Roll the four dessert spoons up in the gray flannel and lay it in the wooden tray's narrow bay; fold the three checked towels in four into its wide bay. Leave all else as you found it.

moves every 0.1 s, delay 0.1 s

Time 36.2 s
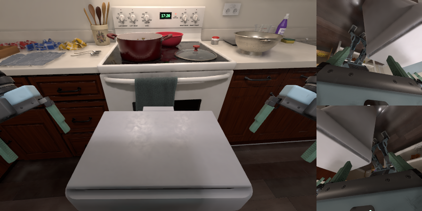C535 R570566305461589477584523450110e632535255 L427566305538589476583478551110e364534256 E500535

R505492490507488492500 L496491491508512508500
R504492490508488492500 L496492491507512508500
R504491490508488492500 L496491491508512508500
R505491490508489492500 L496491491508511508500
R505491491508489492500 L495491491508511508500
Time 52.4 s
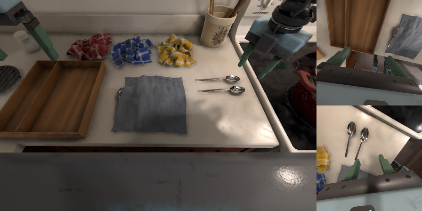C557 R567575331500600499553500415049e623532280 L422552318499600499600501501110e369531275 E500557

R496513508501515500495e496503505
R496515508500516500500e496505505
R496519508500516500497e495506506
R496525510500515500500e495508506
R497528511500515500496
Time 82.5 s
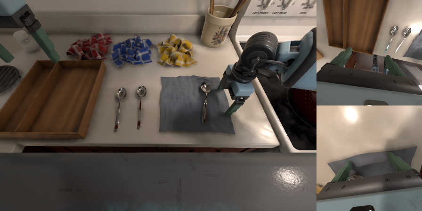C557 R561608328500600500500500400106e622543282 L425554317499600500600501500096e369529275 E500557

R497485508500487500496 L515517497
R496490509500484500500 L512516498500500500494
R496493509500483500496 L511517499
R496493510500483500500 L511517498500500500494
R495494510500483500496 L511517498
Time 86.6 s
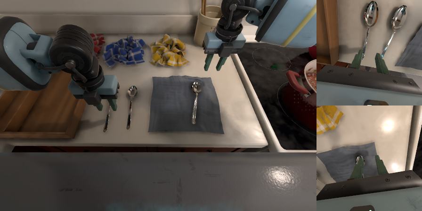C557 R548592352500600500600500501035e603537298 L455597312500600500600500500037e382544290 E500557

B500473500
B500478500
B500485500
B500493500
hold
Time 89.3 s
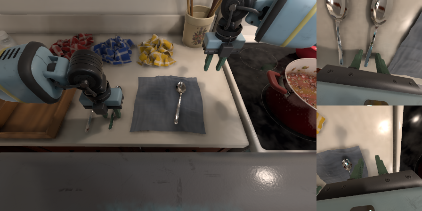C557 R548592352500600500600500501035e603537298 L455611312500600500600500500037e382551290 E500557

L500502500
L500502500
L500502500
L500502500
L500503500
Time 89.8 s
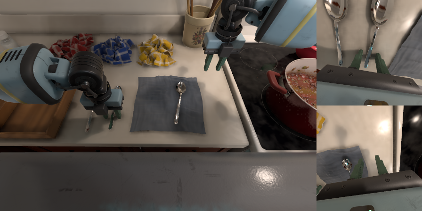C557 R548592352500600500600500501035e603537298 L456612312500600500600500500037e382551290 E500557

L500500500
hold
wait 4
L500499500
hold
hold
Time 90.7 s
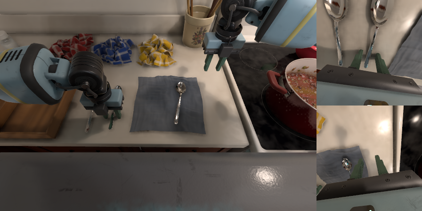C557 R548592352500600500600500501035e603537298 L455612312500600500600500500037e382551290 E500557

hold
L499500500500499500496
hold
L500500500500500500495
hold
L500500500500500500496
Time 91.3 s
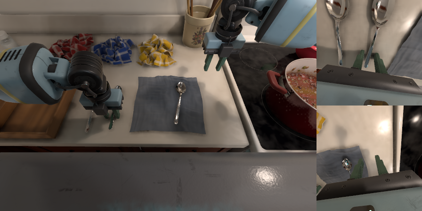C557 R548592352500600500600500501035e603537298 L455612312500600500600500500030e382551290 E500557

L500500500
hold
hold
L500500500500500500496
hold
L500500500500500500497
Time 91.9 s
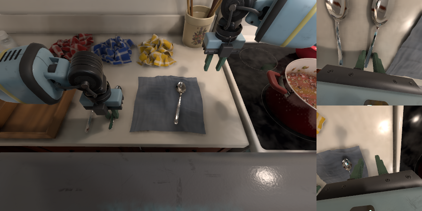C557 R548592352500600500600500501035e603537298 L455612312500600500600500500022e382551290 E500557

hold
L500500500500500500496
hold
L500500500500500500496
hold
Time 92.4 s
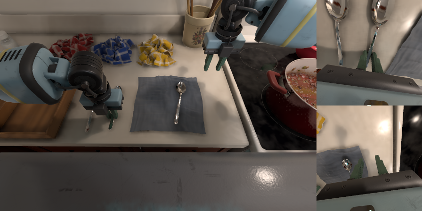C557 R548592352500600500600500501035e603537298 L455612312500600500600500500015e382551290 E500557

L500500500500500500497
hold
hold
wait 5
L501491500
L502482500
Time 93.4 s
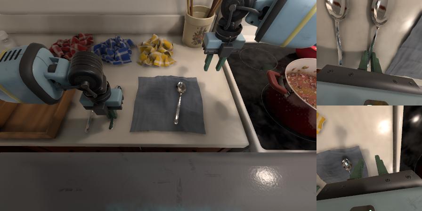C557 R548592352500600500600500501035e603537298 L455610312500600500600500501010e382550290 E500557

L508476500500501500500
L515476501
L527484502500503500500
L537493503500504500500
L541498503500504500500
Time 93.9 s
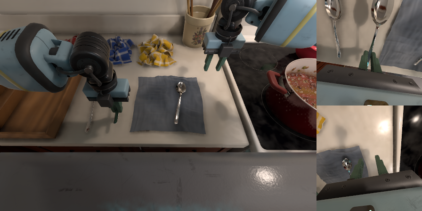C557 R548592352500600500600500501035e603537298 L467601312500600500600500496010e392547297 E500557

L540498503500504500500
L540498503500504500500
L541498503501504500500e538496515
L541498503501504499500e539495512
L540498503500504499500
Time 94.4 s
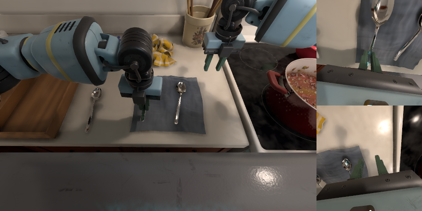C557 R548592352500600500600500501035e603537298 L488600314500600500599500489010e409546305 E500557

L540498503500505500500
L540500502500504500500
L538505502501503500500
L534511502501502499500
L526514501500501499500
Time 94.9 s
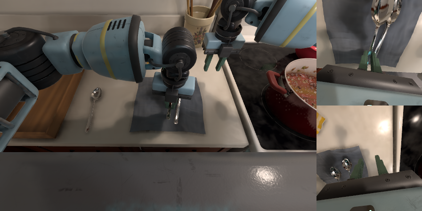C557 R548592352500600500600500501035e603537298 L511602316500600500598500482010e435547309 E500557

L516513500
L507508500
L502503500
hold
hold
L499501500
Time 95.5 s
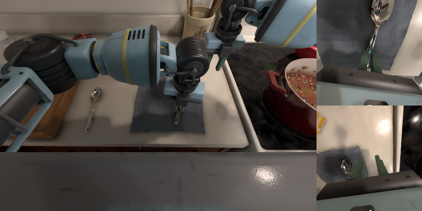C557 R548592352500600500600500501035e603537298 L516606316500600500598500482010e439549309 E500557

L499503501
L499505501
L499505501
L499504501
L500503501
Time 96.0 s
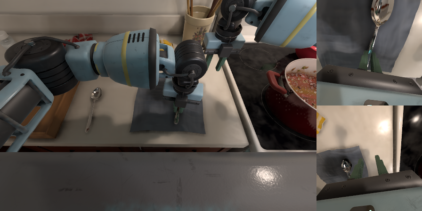C557 R548592352500600500600500501035e603537298 L515608316500600500598500482010e439550308 E500557

L500502501
hold
hold
L500500500500500500512
hold
hold
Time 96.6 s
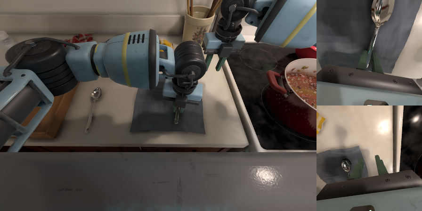C557 R548592352500600500600500501035e603537298 L515609316500600500598500482022e439551308 E500557

hold
hold
hold
L500491500
L498482499500500500505
L488480499
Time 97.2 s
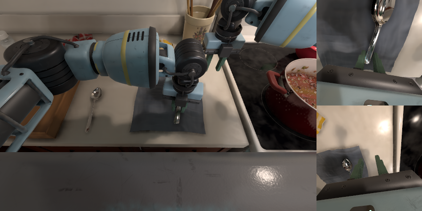C557 R548592352500600500600500501035e603537298 L515606316500600500598500482024e439550308 E500557

L475484498500499500500
L464490497500497500500
L459497497500496500503
L456500496500497501500
L456500496499497501500
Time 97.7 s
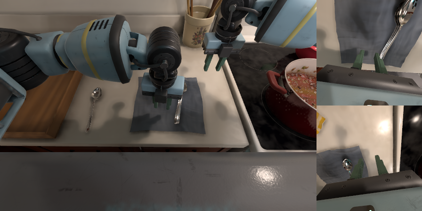C557 R548592352500600500600500501035e603537298 L496600315500600501599500486030e419546307 E500557

L456499496499497500500
L456499496500497500503
L456499496500497500500
L457500496500497501500
L457500497500497501500
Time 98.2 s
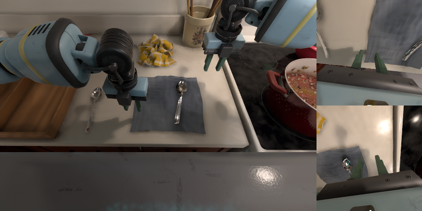C557 R548592352500600500600500501035e603537298 L471600312500600500600500492033e395546299 E500557

L456499497499497500503
L457499496499496500500e462495474
L456500496500496500500
L457500496500497500500
L459502497500498501500
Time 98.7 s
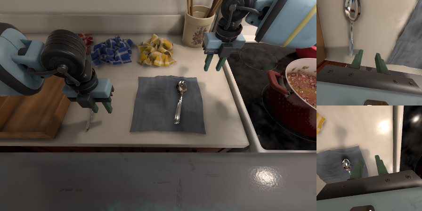C557 R548592352500600500600500501035e603537298 L447599310501600500600499499036e374545283 E500557

L467515498500498501500
L477527499
L487529500
L496523501
L500512500
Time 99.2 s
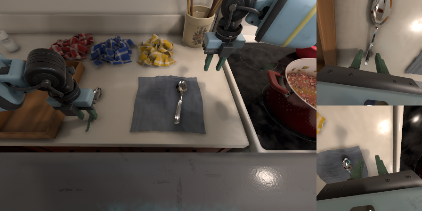C557 R548592352500600500600500501035e603537298 L435611309500600500600500501036e367549274 E500557

hold
L500500500
hold
hold
L500500500500500500496
hold
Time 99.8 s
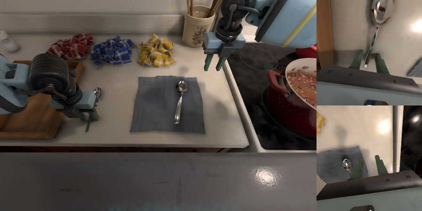C557 R548592352500600500600500501035e603537298 L435611309500600500600500501034e367550274 E500557

L500500500500500500496
hold
L500500500500500500496
hold
L500500500500500500496
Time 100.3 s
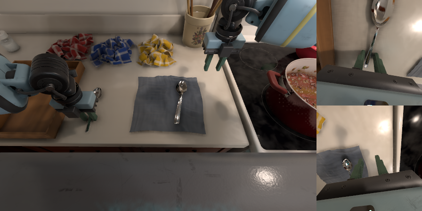C557 R548592352500600500600500501035e603537298 L435611309500600500600500501026e367550274 E500557

hold
L500500500500500500496
hold
L500500500500500500496
hold
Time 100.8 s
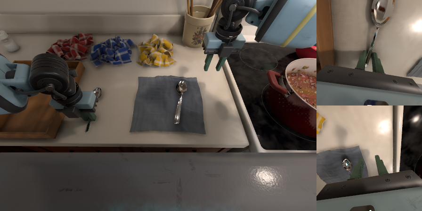C557 R548592352500600500600500501035e603537298 L435611309500600500600500501014e367550274 E500557

L500500500500500500496
hold
L500500500500500500497
hold
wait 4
L501491500
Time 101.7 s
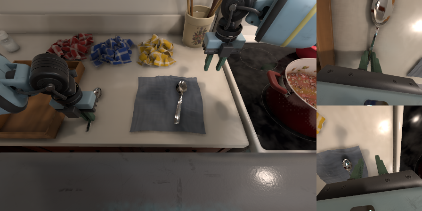C557 R548592352500600500600500501035e603537298 L435611309500600500600500501010e367550274 E500557

L503482500
L509476501e504488507
L516476501500501500500e510488514
L528484503500502500500e519493523
L537494504500503500500
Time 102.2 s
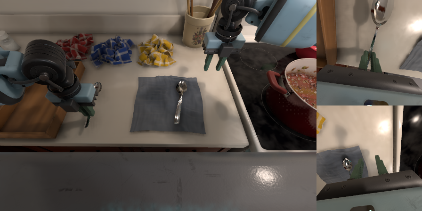C557 R548592352500600500600500501035e603537298 L439602310500600500600500500010e370546278 E500557

L541497504500503500500
L542499503500503500500
L542498504500503500500
L541498504500503500500
L541498504500503499500
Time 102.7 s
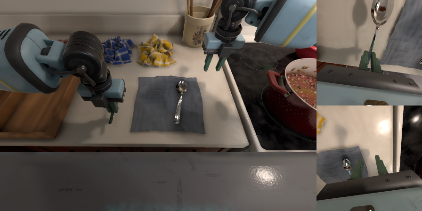C557 R548592352500600500600500501035e603537298 L464600312500600500600500494010e391547297 E500557

L541498503500503499500e537497520
L542498503500503500500
L541498504501503500500
L541498504501503500500
L541498504500503500500
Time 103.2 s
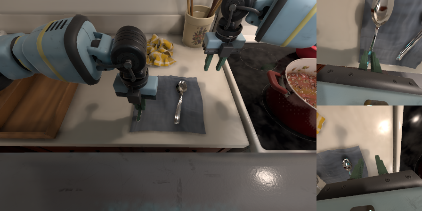C557 R548592352500600500600500501035e603537298 L487599314500600500599500488010e413545306 E500557

L541498504500503499500
L541499504
L539504503501502500500
L535509502501502500500
L527512501
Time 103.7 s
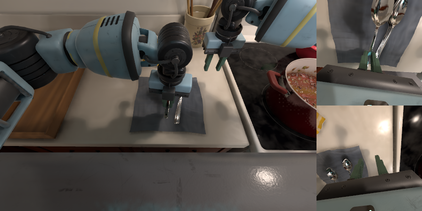C557 R548592352500600500600500501035e603537298 L507599316500600500599500484010e431546309 E500557

L518513500
L508511500
L502509500
L500507500
L500506500
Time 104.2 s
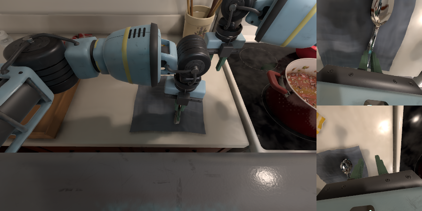C557 R548592352500600500600500501035e603537298 L516605316500600500599500483010e440549308 E500557

L500504500
L500502500
hold
hold
hold
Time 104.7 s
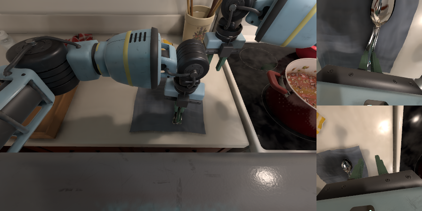C557 R548592352500600500600500501035e603537298 L516607316500600500599500483010e440550308 E500557

L500501500500500500512
hold
L500500500
hold
hold
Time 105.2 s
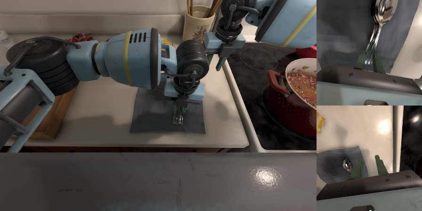C557 R548592352500600500600500501035e603537298 L516608316500600500599500483022e440550308 E500557

hold
L500493500
L501486499500500500505
L504483495500499500500
L509485490499497500506
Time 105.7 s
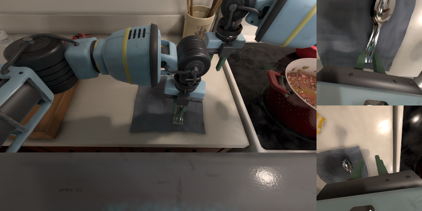C557 R548592352500600500600500501035e603537297 L516604316500600500599500483024e440548308 E500557

L516491484500495500500
L521499479500493500500
L523503476500492500500
L522502477500492500504
L518501481500494500500
